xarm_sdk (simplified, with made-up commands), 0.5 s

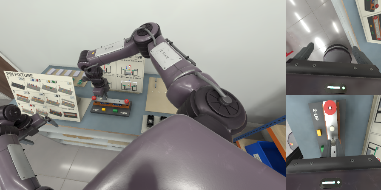R 570 -227 109, 0 0 -100, 55 -84 0, 12. L 621 128 107, 0 0 -100, 0 -100 0, 110. Base. Head -49 52. Camera 106 -58 680, 40 -47 -79, -76 -65 0
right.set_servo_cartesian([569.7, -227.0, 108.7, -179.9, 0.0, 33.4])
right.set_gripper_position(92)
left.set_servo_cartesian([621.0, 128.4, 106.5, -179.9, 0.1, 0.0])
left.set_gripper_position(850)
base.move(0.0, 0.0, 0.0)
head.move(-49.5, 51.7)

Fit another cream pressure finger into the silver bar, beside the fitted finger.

right.set_servo_cartesian([569.7, -226.3, 88.4, -179.9, 0.0, 33.4])
right.set_gripper_position(0)
left.set_servo_cartesian([621.2, 128.4, 106.3, -179.9, 0.1, 0.0])
base.move(0.1, 0.0, 0.0)
